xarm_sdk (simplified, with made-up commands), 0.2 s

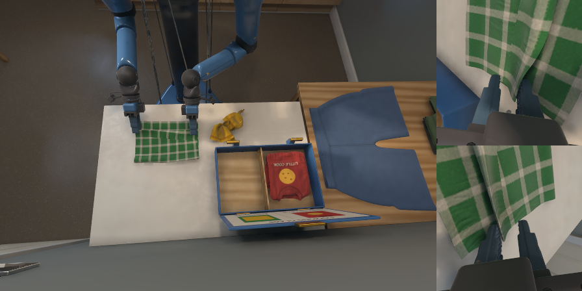R 363 -203 32, 71 0 -71, 71 -3 70, 24. L 379 43 31, 71 0 -71, -71 3 -71, 24. Base. Camera 751 64 947, -31 9 -95, 6 100 7
right.set_servo_cartesian([363.0, -203.2, 31.5, 135.2, -1.4, 88.7])
right.set_gripper_position(213)
left.set_servo_cartesian([378.9, 43.3, 30.8, -134.9, 1.5, -91.1])
left.set_gripper_position(213)
base.move(0.0, 0.0, 0.0)

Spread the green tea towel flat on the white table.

right.set_servo_cartesian([360.0, -203.1, 31.4, 135.7, -1.5, 88.7])
left.set_servo_cartesian([376.9, 43.0, 30.7, -135.5, 1.1, -91.1])
base.move(0.0, -0.2, 0.0)
